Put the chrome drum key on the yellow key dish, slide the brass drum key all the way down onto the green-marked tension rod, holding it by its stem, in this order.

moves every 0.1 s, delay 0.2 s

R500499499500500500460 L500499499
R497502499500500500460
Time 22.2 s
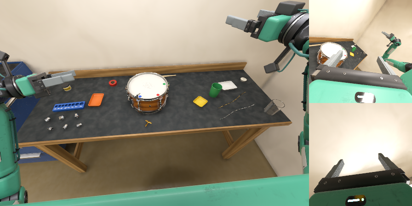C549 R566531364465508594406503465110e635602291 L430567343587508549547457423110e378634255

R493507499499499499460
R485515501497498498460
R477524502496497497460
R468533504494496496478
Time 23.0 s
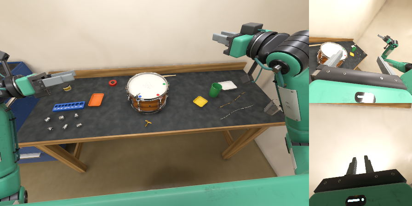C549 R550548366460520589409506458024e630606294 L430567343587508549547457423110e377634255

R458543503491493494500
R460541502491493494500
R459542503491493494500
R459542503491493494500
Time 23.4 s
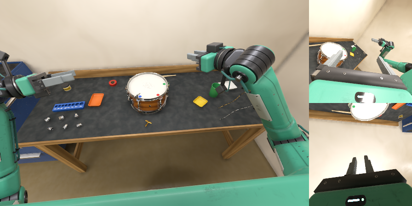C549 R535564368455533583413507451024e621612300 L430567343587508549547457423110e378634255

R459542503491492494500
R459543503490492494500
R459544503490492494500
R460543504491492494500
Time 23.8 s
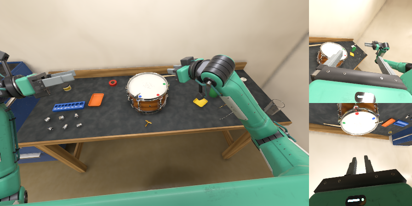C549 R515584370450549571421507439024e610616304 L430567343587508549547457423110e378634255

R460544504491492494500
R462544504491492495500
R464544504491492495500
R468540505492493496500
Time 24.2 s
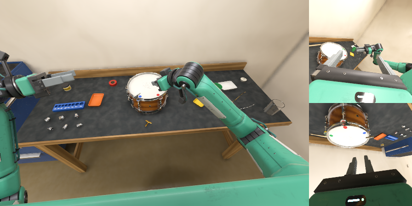C549 R498603372448563558429505430024e599620309 L430567342587508549547457423110e378634255

R471537506494495497500
R478532506496497498500
R485524505498498499500
R491516503
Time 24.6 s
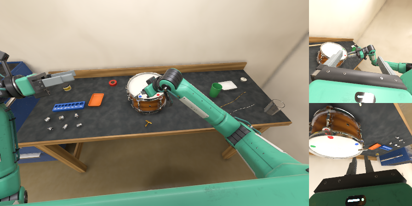C549 R485619374447571546435501424024e589623311 L430567342587508549547457423110e378634255

R495509502
R499504501500500500500
hold
hold
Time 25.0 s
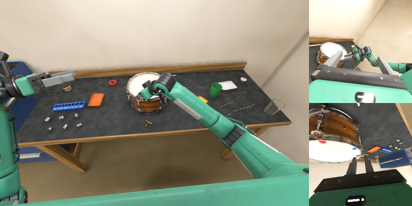C549 R480627376447572544437500423024e585624311 L430567342587508549547457423110e378634255

hold
hold
hold
R502498498
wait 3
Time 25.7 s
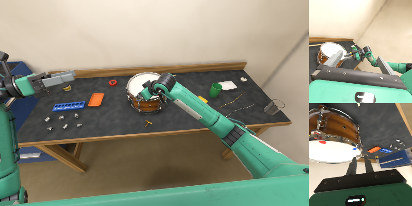C549 R480627376447572544437500423024e585624311 L430567342587508549547457423110e378634255

R500501499500503500500
R499503499500506500500
R496509499500508500500
R494514500500508500500
R492515502500506500500
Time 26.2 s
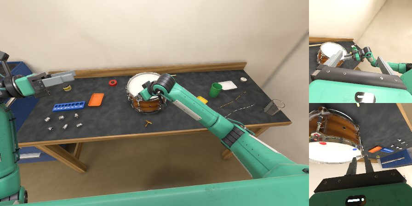C549 R480628376449572546433500425024e584625310 L430567342587508549547457423110e378634255

R493513504
R495511504
R496507503
R498504501
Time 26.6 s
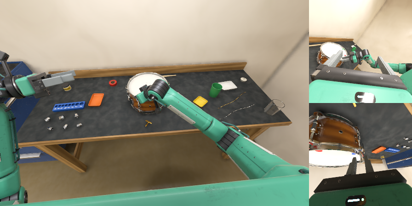C549 R477634377453573550427500431024e579628309 L430567342587508549547457423110e378634255

R499502501
hold
hold
hold
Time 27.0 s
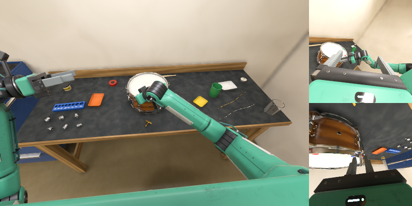C549 R475637378453572550427500431024e578629308 L430567342587508549547457423110e378634255

R501499499500500500476
hold
hold
hold
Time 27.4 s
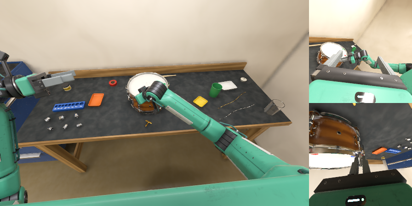C549 R475637378453573550427500431007e578629308 L430567342587508549547457423110e378634255

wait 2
R501497499
R501494499
R501490499
R502487499
R506484500501499499500
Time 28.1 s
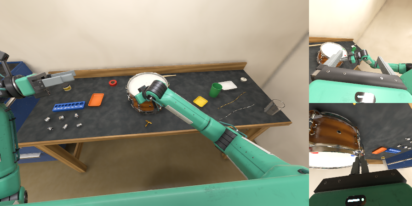C549 R475636378453573550427500431006e578628309 L430567342587508549547457423110e378634255

R512481502503497496500
R526482505508490489500
R538485508512484481500
R551490511515479475500
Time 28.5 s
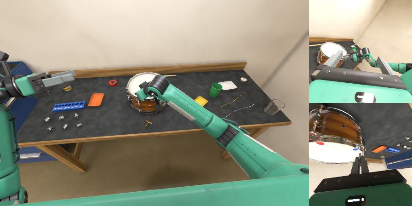C549 R479629379454573551430506429006e579625311 L430567342587508549547457423110e378634255

R557496513517476471500
R561501514516475470500
R559504514514475471500
R559507514512476471500
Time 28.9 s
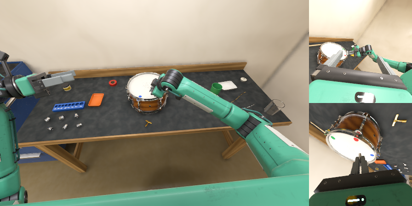C549 R497626383464576555459540418006e597613316 L430567342587508549547457423110e378634255

R560510514511476470500
R558511513510476471500
R558513513509476471500
R558515513507477471500
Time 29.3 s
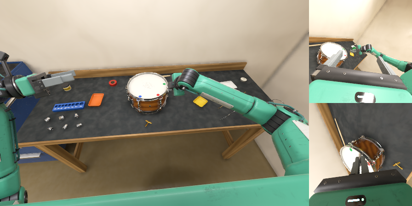C549 R524630390478578559518562424006e615600313 L430567342587508549547457423110e378634255

R557517512506477471500
R557519512505477471500
R556521512504477470500
R554524512503477470500
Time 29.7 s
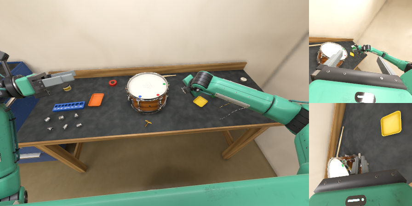C549 R549637396490578561566551445006e628590307 L430567342587508549547457423110e378634255

R551528512502478471500
R545531510501481475500
R539532508500484479500
R527530505500490486500
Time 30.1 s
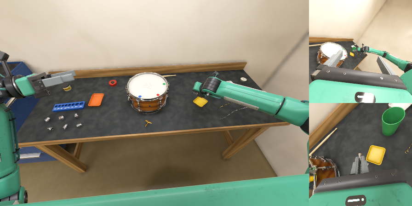C549 R571649402503578563595518474006e634585303 L430567342587508549547457423110e377634255

R517526503500495493500
R508518501500498497500
R504511499
R500504499
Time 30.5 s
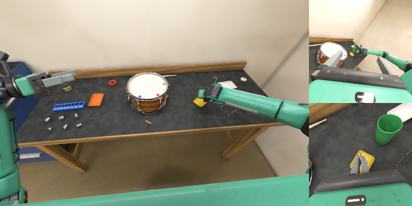C549 R581661404508577563599501487006e634586302 L430567342587508549547457423110e377634255

hold
hold
hold
hold
hold
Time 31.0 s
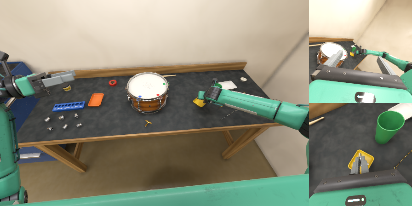C549 R582663404508577563599500487006e634588302 L430567342587508549547457423110e377634255

R499499499
hold
R499499499
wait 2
R500501499
R499504498
R499509498
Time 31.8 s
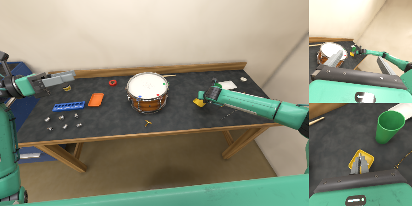C549 R581663404508577563599500487006e634588302 L430567342587508549547457423110e377634255

R499513498
R500514498
R500512498501499500500
R500509499
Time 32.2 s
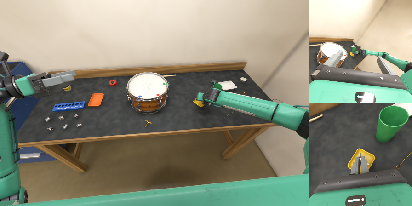C549 R581666404508577563599500487006e633590302 L430567342587508549547457423110e377634255

R500507499
R499504499
R499503499
R500502499
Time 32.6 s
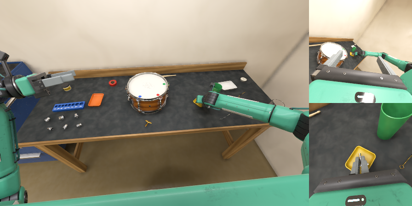C549 R581672404508576564599500488006e632592302 L430567342587508549547457423110e377634255

hold
R500501499
hold
hold
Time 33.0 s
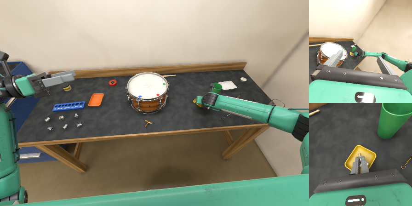C549 R581673404508576564599500488006e631592302 L430567342587508549547457423110e378634255

R500500499499500500518
hold
R500499499500500500500
hold
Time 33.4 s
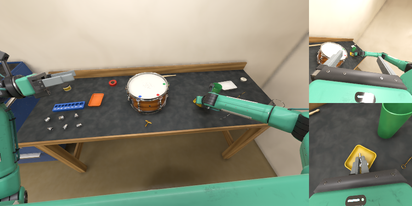C549 R581673404508576564599500488006e631592302 L430567342587508549547457423110e377634255

hold
hold
R500497499 L503504499500500501460
R500494498 L507511500499499502460
R500489496 L514521501498498505460
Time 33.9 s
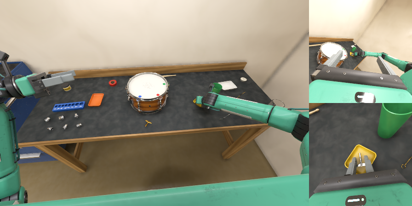C549 R581673404508577564599500488024e631592302 L430567342587508549547457423110e377634255

R498484493 L520530502498497507460
R496479492 L527539504497496509464
R494477491 L530544505496496511500e508508493
R490476490499498500500 L532547505496495513500e509508496
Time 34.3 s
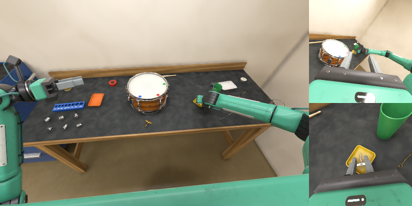C549 R581669402508577564599500488024e633591301 L436576343585514551552459425041e378636252

R485477488499496500500 L533548505495495513500e510507498
R481480486498493499500 L532547505495495513500e512507502
R478483484498491499500 L531545505495495513500
R475486482498489500500 L531547505495495514500
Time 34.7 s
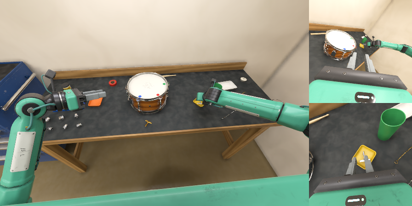C549 R577661399507577563599500490024e636586300 L447593346578529555562464431026e382639249

R473489481498488500500 L531547504495495515500
R473491481498488499500 L531548504494495515500
R473492480498488499500 L530547505494495515500
R472494479498487500500 L529548505494495515500e531512511
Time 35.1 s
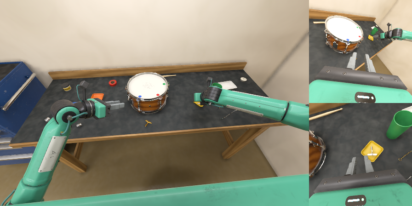C549 R566654391497579561600499506024e637584300 L462616349565550557575474439026e389642251

R471495479498486500500 L528549504494495515500
R471496479498485500500 L527550502494495514500
R471496479499485500500 L524549502495495514500
R471498480499485500500 L519546502495496512500
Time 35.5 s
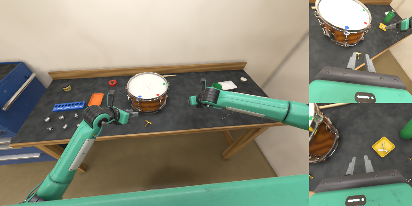C549 R555651383487581558597499524024e637583300 L475637351548567556583486446026e401647256

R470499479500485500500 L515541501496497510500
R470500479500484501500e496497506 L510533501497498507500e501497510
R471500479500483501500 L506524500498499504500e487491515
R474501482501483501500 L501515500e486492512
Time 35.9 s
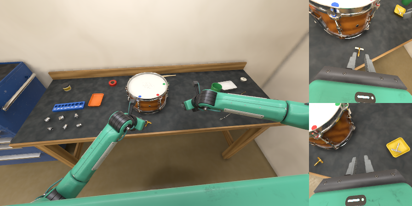C549 R543651375475581552589499545024e636582302 L483657352532578553588498452026e410650258

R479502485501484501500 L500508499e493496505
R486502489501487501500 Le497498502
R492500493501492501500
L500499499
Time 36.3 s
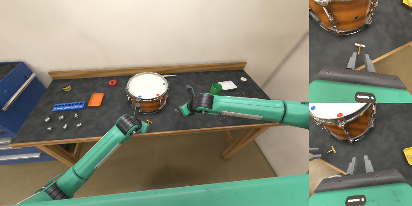C549 R533652368461580545576500565024e635581303 L485664353528580552588500453026e406647261

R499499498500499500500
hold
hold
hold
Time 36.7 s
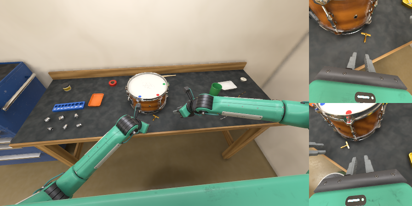C549 R530652366457580543571500571024e634581304 L485665353528580552588500453026e406647262

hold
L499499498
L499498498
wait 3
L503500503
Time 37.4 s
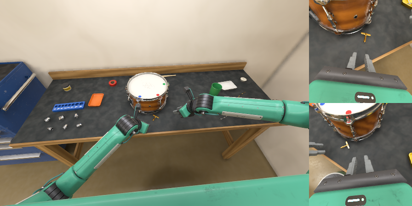C549 R531652366457580543571500570024e634581304 L485664352528580552588500453026e406647261

R499499499 L506500508501501499500
L511502515502502499500
L515503521503502499500
L518506523502502499500
L518509523502502499500
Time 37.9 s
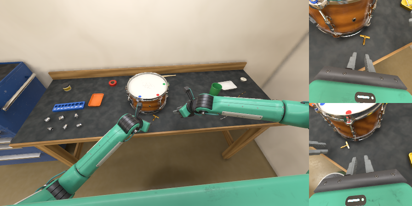C549 R531652366458580543571500570024e634581304 L487665356530580553587500451026e408647264

L516510520
L513511517
L510511513501500499500
L506510509
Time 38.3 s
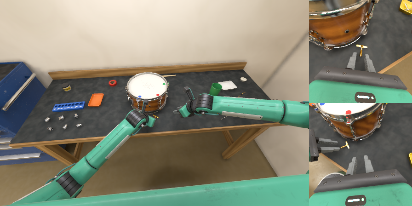C549 R530652366457580543571500570024e634581304 L494668365532578554586500449026e415646270

L504507506
L502505504
L501503502
L501503501
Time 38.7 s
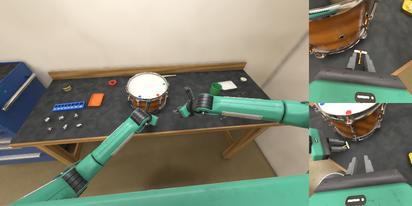C549 R530652366457580543571500570024e634581304 L498674371532577555586500449026e419646273

L501504502
hold
hold
L500503502
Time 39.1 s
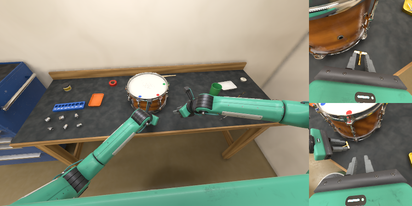C549 R531652366458580543571500570024e635581304 L499674372532577555586500449026e420646274

L500501502
R499499500
hold
hold
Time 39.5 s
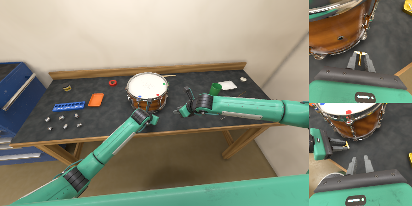C549 R531652366458580543571500570024e634581304 L499674372532577555586500450026e420646274

hold
L500501500500500500474
hold
hold
hold
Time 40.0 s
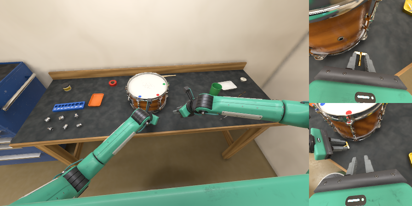C549 R530652366457580543571500570024e634581304 L499674372532577555586500450025e420645274

hold
hold
L500498499
L500495498
L498490494500502500500
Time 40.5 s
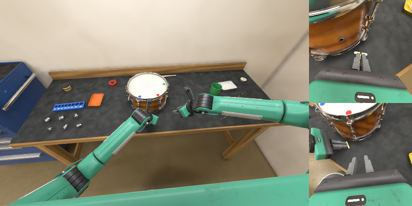C549 R530652366457580543571500570024e634581304 L499674372532577555586501450006e420645274

L494486488499504500500
L488486482498511502500
L483487479497520504500
L478491479496527505500
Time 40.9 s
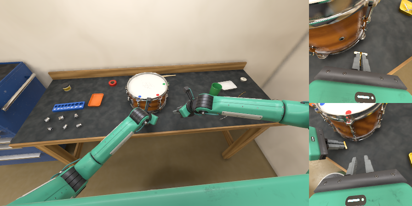C549 R530652366457580543571500570024e634581304 L497670369534578553584500446006e417645274

L475493481496532504500
L473496483497535502500
L473498485498536501500
L472499487498537499500
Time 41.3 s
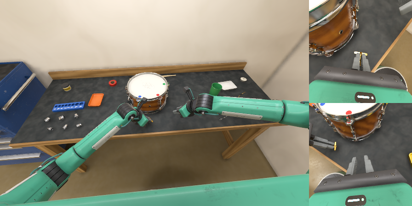C549 R530652366457580543571500570024e634581304 L489667361545583533556502417006e401638277

L472500489499537497500
L474503491500535495500
L477506493500532494500e497492509
R500499499 L481508496500527493500
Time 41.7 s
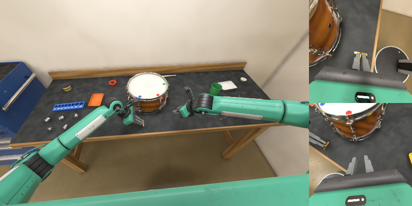C549 R530652366457580543571500570024e635581304 L478667357556583507514499401006e388628282

L488509498501521494500
L493510500501512497500
L496509500500505499500
L499507500
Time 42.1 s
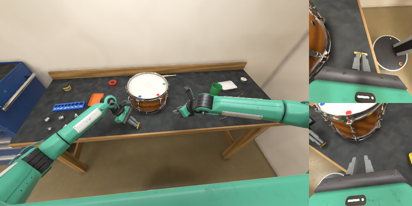C549 R531652366458580543571500570024e635581303 L470670355561577483472501404006e388625285

L500505499
L500504499
hold
L499503499
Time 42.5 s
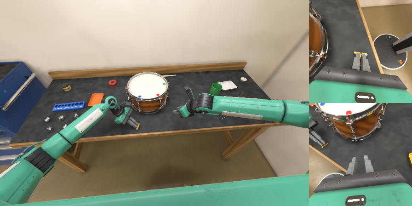C549 R531652366458580543571500570024e635581303 L470673355561577481470500405006e389626286

hold
hold
L500499499
hold
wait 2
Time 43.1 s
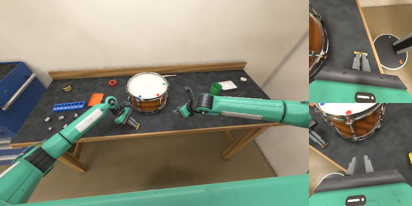C549 R531652366457580543571500570024e635581304 L470673355561577481470500405006e389626286

L499499499500500500518
hold
hold
hold
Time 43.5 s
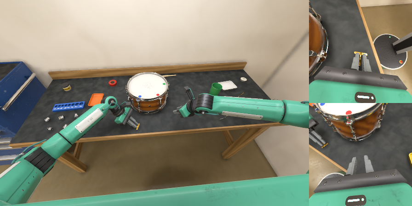C549 R531652366458580543571500570024e635581304 L470673355561577481470500405020e389626286

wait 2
R498499498500500500503 L499499500
R495500498500499500500 L498497500501500500500
R489501497500498500500 L496490500
R484502496500497500500 L493483499
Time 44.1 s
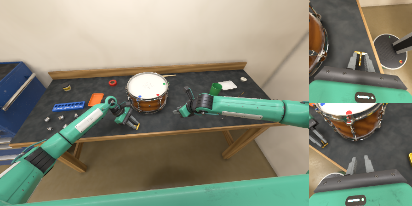C549 R530652366457580543571500571027e635581304 L470673356561577481470500405024e389626286

R476502495500496499500 L489473498
R470502494500494499500 L484466496
R466502493500493500500 L478462493
R465503493500493500500 L470462489
